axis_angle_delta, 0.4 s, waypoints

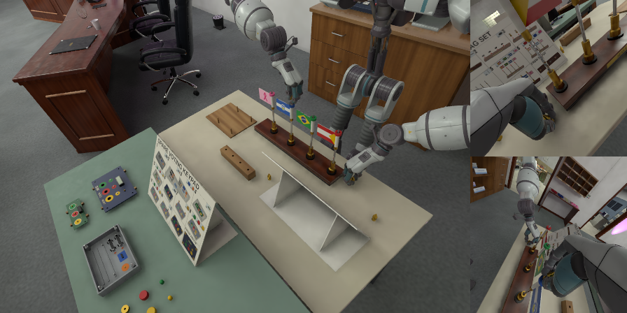R 428 -67 302, 1 0 -100, 26 97 0, 2, tips 21 45 153, 34 66 154, 9 70 154. L 393 267 24, 0 -1 -100, -97 26 0, 3, tips 22 -46 153, 34 -68 154, 9 -71 154. Base. Camera 1125 620 1017, -32 -60 -73, -79 60 -14

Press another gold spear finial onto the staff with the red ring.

right position: 0.0 0.0 -0.2; gripper: 0.0; thumb: 0.1 1.3 -0.4; index: -0.1 -0.4 -0.2; middle: -0.1 -0.9 -0.5
left position: 0.0 0.0 0.0; gripper: 0.0; thumb: 0.1 -1.0 -0.3; index: -0.1 0.5 -0.2; middle: 0.0 0.6 -0.3
base: 0.0 0.0 0.0
